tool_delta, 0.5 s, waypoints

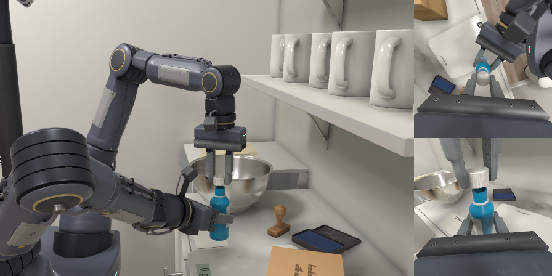R 35 401 906, 67 34 66, 70 0 -71, 44. L 32 307 903, 1 100 0, -94 1 35, 29. Camera 526, 0 23 97, 100 -1 0

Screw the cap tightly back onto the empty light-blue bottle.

R500500500500500500495 L499499507500500500494
